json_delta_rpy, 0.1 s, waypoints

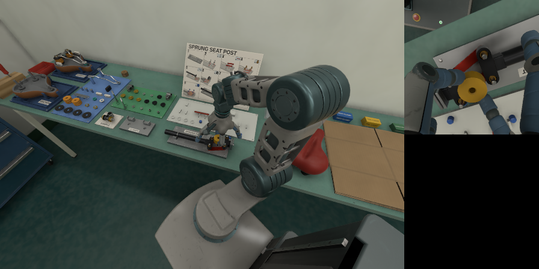R 291 -232 857, 0 0 -100, 82 -57 0, 35, tips 0 -26 156, 98 0 156, 0 28 157, -98 0 156. Camera -3 115 1463, 47 -39 -79, -64 -77 0

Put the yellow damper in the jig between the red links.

{"arm": {"position": {"x": 0.0, "y": 0.0, "z": -4.0}, "rotation": {"roll": -0.1, "pitch": 0.1, "yaw": -0.5}, "grip": 0.13, "thumb": {"thumb_x": 0.0, "thumb_y": 9.4, "thumb_z": -3.9}, "index": {"index_x": -0.4, "index_y": 0.0, "index_z": 0.2}, "middle": {"middle_x": 0.0, "middle_y": -17.1, "middle_z": -7.2}, "ring": {"ring_x": 0.4, "ring_y": 0.0, "ring_z": 0.2}}}
